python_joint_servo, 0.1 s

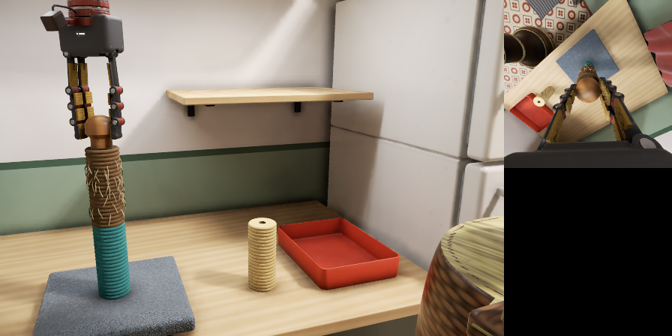R joints -43 33 12 68 0 67 81, 548 487 345, 0 -1 -100, 61 79 0, 47. Torso joints 317. Camera -212 513 445, 90 -36 -24, -38 -93 0
arm.servo_j([-0.757, 0.570, 0.203, 1.194, -0.006, 1.172, 1.422])
arm.gripper.move(0.047)
torso.move(0.317)

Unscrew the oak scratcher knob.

arm.servo_j([-0.756, 0.573, 0.204, 1.186, 0.001, 1.179, 0.931])
arm.gripper.move(0.038)
